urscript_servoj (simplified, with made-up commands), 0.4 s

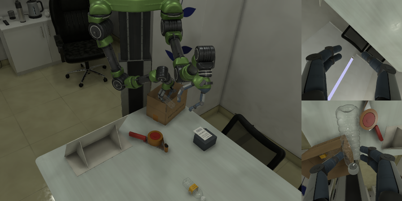R joints -55 14 110 37 -107 134, 285 175 1053, -6 -9 -99, 50 -87 5, 37, tips 0 -27 145, 12 27 146, -12 27 146. L joints 3 64 80 2 -109 -105, 776 160 1401, 31 -64 -71, 51 74 -44, 48, tips 0 33 146, 12 -32 146, -12 -32 147. Torso joints 731. Base. Camera 1646 -131 2131, -77 12 -62, 13 99 2
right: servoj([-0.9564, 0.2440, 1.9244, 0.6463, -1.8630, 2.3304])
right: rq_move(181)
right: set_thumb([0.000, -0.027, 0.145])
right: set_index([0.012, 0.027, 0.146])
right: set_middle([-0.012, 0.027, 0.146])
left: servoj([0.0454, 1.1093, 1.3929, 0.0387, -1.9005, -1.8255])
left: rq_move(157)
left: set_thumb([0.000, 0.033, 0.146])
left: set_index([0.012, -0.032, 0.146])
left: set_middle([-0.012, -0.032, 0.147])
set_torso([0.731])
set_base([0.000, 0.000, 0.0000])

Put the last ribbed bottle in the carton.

right: servoj([-1.2213, 0.1797, 1.9618, 0.4992, -1.8093, 2.3842])
right: rq_move(212)
right: set_thumb([0.000, -0.018, 0.143])
right: set_index([0.012, 0.020, 0.144])
right: set_middle([-0.012, 0.019, 0.144])
left: servoj([-0.2749, 1.1333, 1.2074, -0.5569, -1.7443, -1.5052])
set_base([0.000, 0.000, 0.0002])
